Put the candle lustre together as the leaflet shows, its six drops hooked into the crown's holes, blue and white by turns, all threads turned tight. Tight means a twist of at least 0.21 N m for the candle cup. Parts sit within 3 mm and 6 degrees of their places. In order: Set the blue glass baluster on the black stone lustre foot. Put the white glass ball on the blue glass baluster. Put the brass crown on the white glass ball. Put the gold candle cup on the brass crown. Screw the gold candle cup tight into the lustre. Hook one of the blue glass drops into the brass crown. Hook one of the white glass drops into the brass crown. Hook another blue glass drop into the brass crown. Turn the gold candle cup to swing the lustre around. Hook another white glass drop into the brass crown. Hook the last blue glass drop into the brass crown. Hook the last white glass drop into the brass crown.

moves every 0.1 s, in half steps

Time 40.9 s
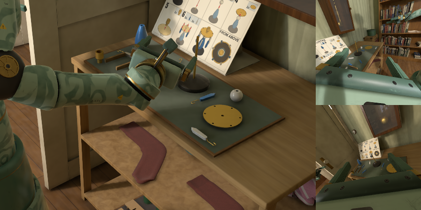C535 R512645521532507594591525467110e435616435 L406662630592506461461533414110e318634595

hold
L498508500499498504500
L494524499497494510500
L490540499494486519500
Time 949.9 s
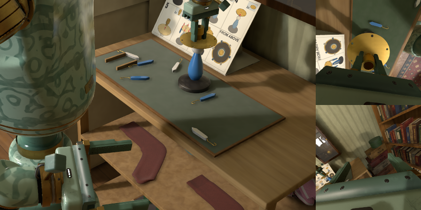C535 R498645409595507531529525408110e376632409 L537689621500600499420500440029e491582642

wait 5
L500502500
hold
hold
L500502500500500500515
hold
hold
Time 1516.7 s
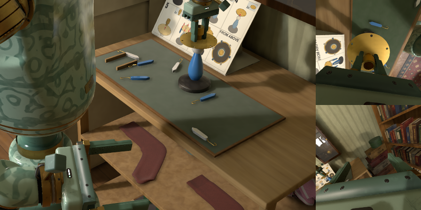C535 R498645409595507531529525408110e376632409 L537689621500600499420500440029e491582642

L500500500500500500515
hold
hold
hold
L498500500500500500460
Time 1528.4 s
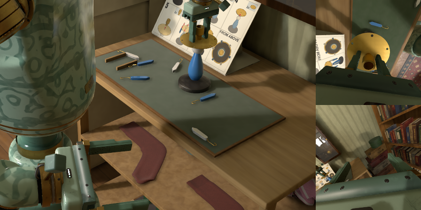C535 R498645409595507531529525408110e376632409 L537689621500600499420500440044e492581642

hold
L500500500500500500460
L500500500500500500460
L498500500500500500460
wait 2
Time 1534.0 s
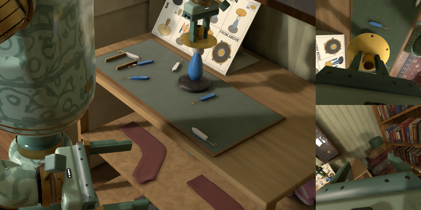C535 R498645409595507531529525408110e376632409 L537689621500600499420500440043e492581642

L500500500
hold
hold
L498500500500500498460
L498500500500500500460
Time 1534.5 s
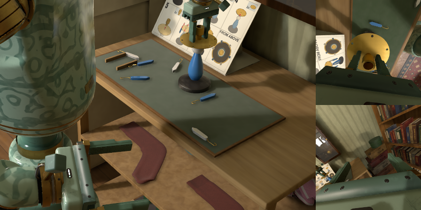C535 R498645409595507531529525408110e376632409 L537689621501600499420500440029e492581642

L500500502498500500460
L500500500500500500490
L500500500500500500490
L500500500500500500490
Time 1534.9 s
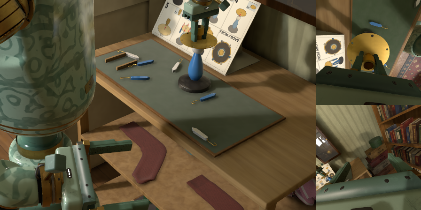C535 R498645409595507531529525408110e376632409 L537689621500600499420500440029e491581642

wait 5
L500502500
hold
hold
L500502500500500500515
hold
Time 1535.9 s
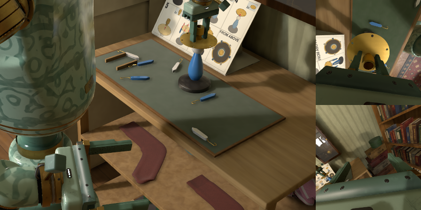C535 R498645409595507531529525408110e376632409 L537689621500600499420500440043e492581642

L500500500
hold
hold
L498500500500500500460
L498500502500500500460
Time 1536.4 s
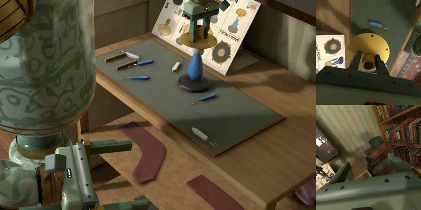C535 R498645409595507531529525408110e376632409 L537689621500600499420500440029e492581642

L500500502500500500461
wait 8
L500502500
hold
hold
L500502500500500500515
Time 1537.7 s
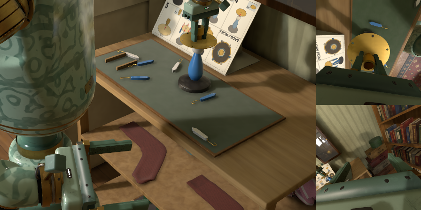C535 R498645409595507531529525408110e376632409 L537689621500600499420500440029e492581642

hold
L500500500
hold
L500500500500500500460
L498500500500500500460
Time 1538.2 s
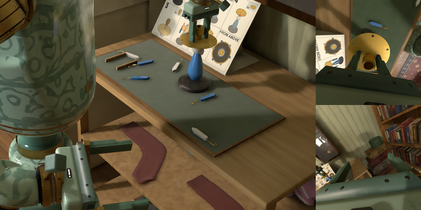C535 R498645409595507531529525408110e376632409 L537689621500600499420500440039e492581642

L498500500500500500461
hold
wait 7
L500502500500500500515
L500500500
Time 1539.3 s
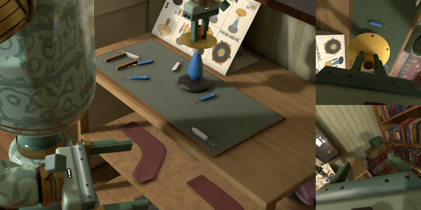C535 R498645409595507531529525408110e376632409 L537689621500600499420500440033e492581642

hold
hold
L500500500500500500460
L500500500500500500460
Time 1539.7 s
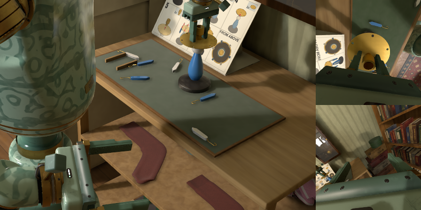C535 R498645409595507531529525408110e376632409 L537689621500600499420500440029e492581642

L500500500500500500461
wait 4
L500502500
hold
hold
L500502500500500500515
hold
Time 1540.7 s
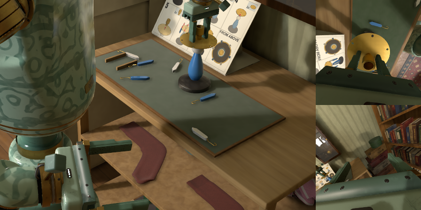C535 R498645409595507531529525408110e376632409 L537689621500600499420500440044e492581642

L498500500
hold
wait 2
L500500500500500500460
L500500500500500500460
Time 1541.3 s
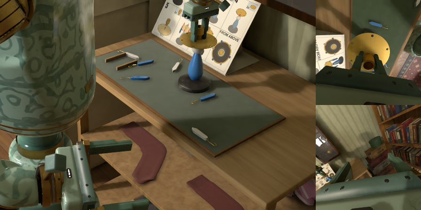C535 R498645409595507531529525408110e376632409 L537689621500600499420500440029e492581642

L500500502500500500471
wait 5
L500502500
hold
hold
L500502500500500500515
hold
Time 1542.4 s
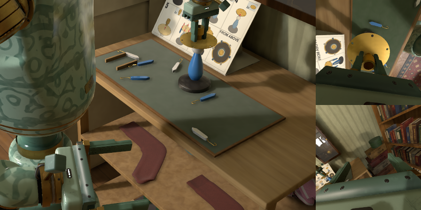C535 R498645409595507531529525408110e376632409 L537689621500600499420500440040e492581642

L500500500
hold
L500500500498500498460
L500500500498500498460
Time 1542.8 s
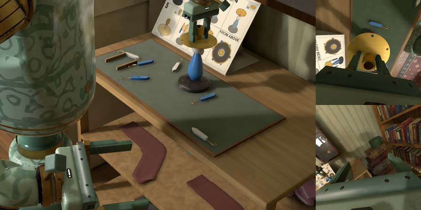C535 R498645409595507531529525408110e376632409 L537689621500600499420500440030e491581642

L498500500500500500470
hold
hold
hold
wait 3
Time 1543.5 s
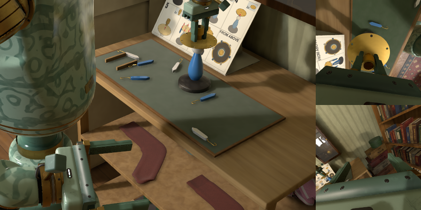C535 R498645409595507531529525408110e376632409 L537689621500600499420500440029e491581642

L498502502500500500515
hold
L500500500
L500500500
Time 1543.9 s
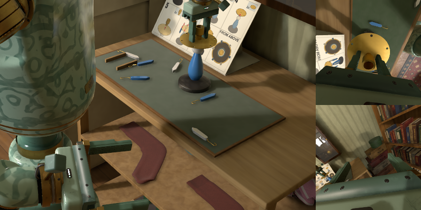C535 R498645409595507531529525408110e376632409 L537689621500600499420500440044e491581642

L500500500500500500460
L500500500500500500460
L500500500500500500460
L500500500500500500490
L500500500500500500490
L500500500500500500490
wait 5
L500502500
hold
hold
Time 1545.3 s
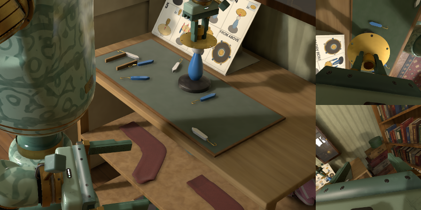C535 R498645409595507531529525408110e376632409 L537689621500600499420500440029e491581642

L500502500500500500515
hold
L500502500
hold
L500500500500500500460
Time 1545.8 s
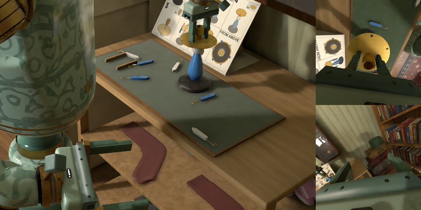C535 R498645409595507531529525408110e376632409 L537689621500600499420500440044e491581642

L500500500500500500460
L500500500500500500461
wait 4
L500502500
hold
hold
L498502500500500500515
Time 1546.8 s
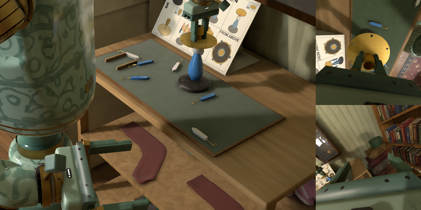C535 R498645409595507531529525408110e376632409 L537689621500600499420500440029e492581642

hold
L498500500
hold
L500500502
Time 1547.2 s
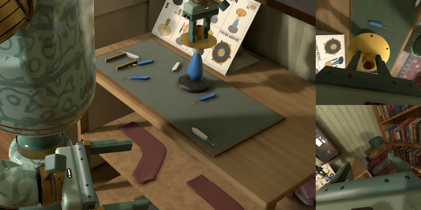C535 R498645409595507531529525408110e376632409 L537689621500600499420500440044e491581642

L500500502500500500460
L500500500500500500460
L500500500500500500460
hold
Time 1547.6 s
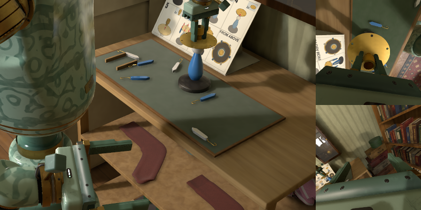C535 R498645409595507531529525408110e376632409 L537689621500600499420500440029e492581642

L500500500500500500471
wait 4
L500502500
hold
hold
L500502500500500500515
hold
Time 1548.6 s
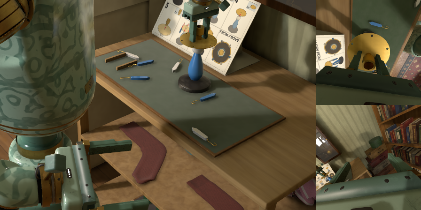C535 R498645409595507531529525408110e376632409 L537689621500600499420500440044e492581642

L500500500
hold
L500500500500500500460
L498500500500500500460
L498500500500500500468e495506505
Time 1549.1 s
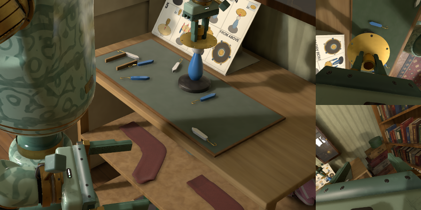C535 R498645409595507531529525408110e376632409 L537689621500600499420500440029e492581642

hold
hold
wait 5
L500502500
hold
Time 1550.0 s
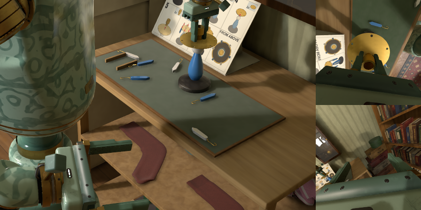C535 R498645409595507531529525408110e376632409 L537689621500600499420500440029e491582642

hold
hold
L500502500500500500515
hold
L498500502
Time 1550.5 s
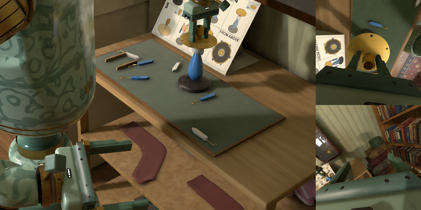C535 R498645409595507531529525408110e376632409 L537689621500600499420500440044e491582642

hold
L500500500500500500460
L500500500500500500460
L500500500500500500470
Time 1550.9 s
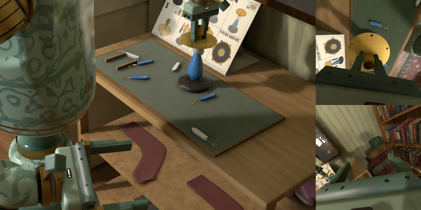C535 R498645409595507531529525408110e376632409 L537689621500600499420500440029e491582642

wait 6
L500502500
hold
hold
L500502500498500500515
hold
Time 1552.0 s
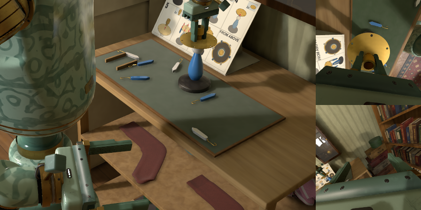C535 R498645409595507531529525408110e376632409 L537689621500600499420499440029e491582643

L500500500
L500500500500500500500
hold
hold
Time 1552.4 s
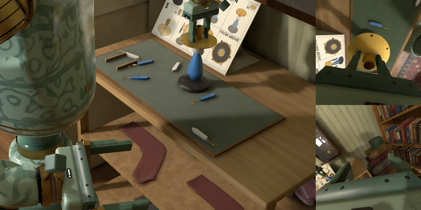C535 R498645409595507531529525408110e376632409 L537689621500600499420500440044e491582643

L500500500500500500460
L500500500500500500460
L500500500500500500471
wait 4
L500502500
hold
hold
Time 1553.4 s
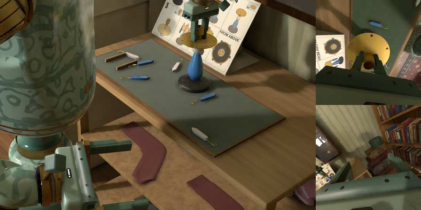C535 R498645409595507531529525408110e376632409 L537689621500600499420500440029e491582642

L500502500500500500515
hold
L498500500
hold
hold
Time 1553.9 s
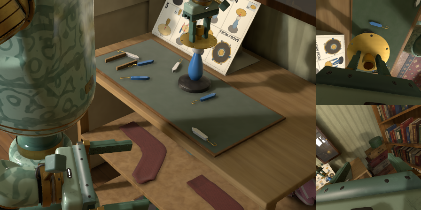C535 R498645409595507531529525408110e376633409 L537689621500600499420500440044e491582642

hold
L500500500500500500460
L500500500500500500460
L500500500500500500471
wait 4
L500502500
hold
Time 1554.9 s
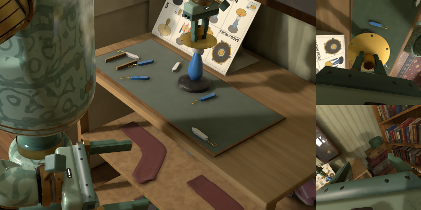C535 R498645409595507531529525408110e376632409 L537689621500600499420500440029e491582642

hold
L500502500500500500515
hold
L498500500
hold
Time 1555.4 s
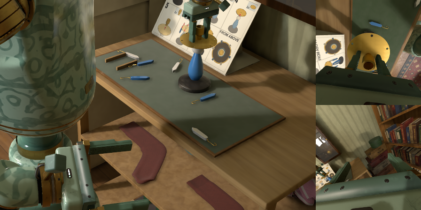C535 R498645409595507531529525408110e376633409 L537689621500600499420500440044e491582642

hold
hold
L500500500500500500460
L500500500500500500460
L500500500500500500461
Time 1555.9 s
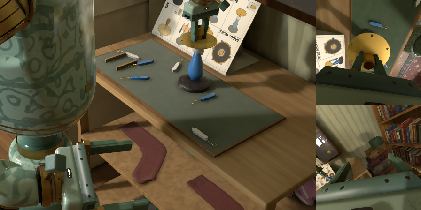C535 R498645409595507531529525408110e376632409 L537689621500600499420500440029e491582642

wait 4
L500502500
hold
hold
hold
L500502500500500500515
hold
L500500500
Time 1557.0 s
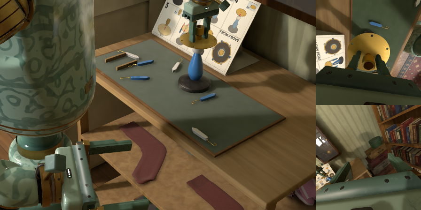C535 R498645409595507531529525408110e376632409 L537689621500600499420500440044e491582642

hold
L500500500500500500460
L500500500500500500460
L500500500500500500460
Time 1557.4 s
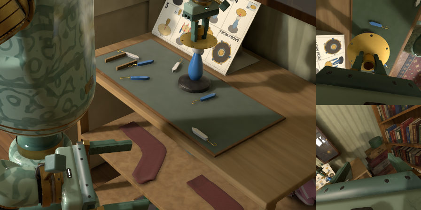C535 R498645409595507531529525408110e376632409 L537689621500600499420500440029e491582642

L498500500498500500490
L498500500498500500490
L498500500500500500490
hold
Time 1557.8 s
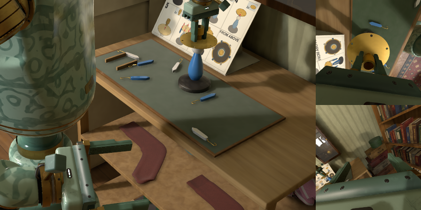C535 R498645409595507531529525408110e376632409 L537689621500600499420500440029e491582642

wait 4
L500502502
hold
hold
hold
L498502500500500500515
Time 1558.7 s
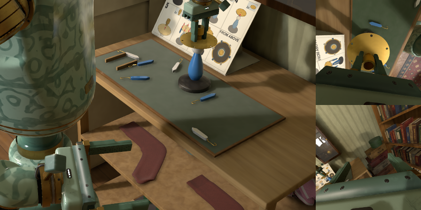C535 R498645409595507531529525408110e376632409 L537689621500600499420500440029e491582642

hold
L500500502
hold
hold
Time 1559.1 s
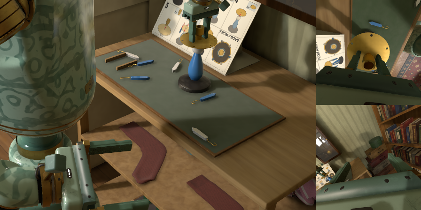C535 R498645409595507531529525408110e376633409 L537689622500600499420499440044e491582643

L500500500
L500500500500500500460
L500500500500500500460
L500500500500500500465
L500500500
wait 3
L500502500
hold
hold
